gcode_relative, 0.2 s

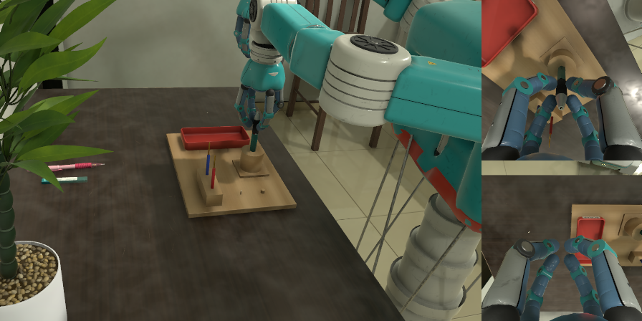R 445 -275 202, -1 -1 -100, 55 84 -1, 13, tips 0 -13 123, 13 0 123, 0 13 123, -13 0 123. L 444 -76 127, 0 0 -100, -95 -31 0, 19, tips 0 16 123, 17 0 123, 0 -16 123, -16 0 123. Base. Camera 570 714 516, -11 -85 -52, -99 7 10

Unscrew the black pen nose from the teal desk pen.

T1 G91 G1 X0.0 Y0.0 Z0.0 A0.0 B0.0 C0.0 S12.9
T2 G91 G1 X-0.3 Y0.0 Z-0.5 A0.0 B-0.1 C-23.8 S18.9
